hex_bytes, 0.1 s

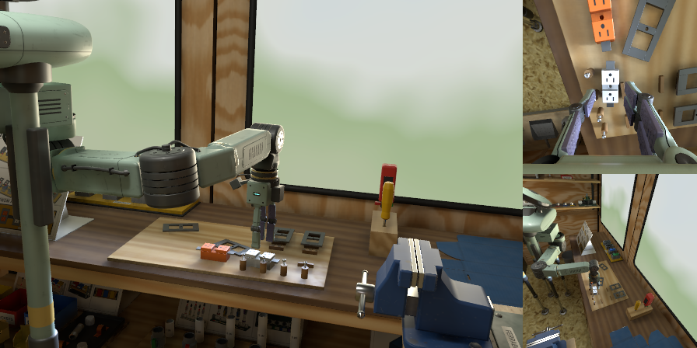R 19 445 1147, -1 100 0, 39 0 92, 48. Base. Camera 529, 1 24 97, 100 -4 0

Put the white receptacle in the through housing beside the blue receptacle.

7FF7FF8367F77E68009AA800800800
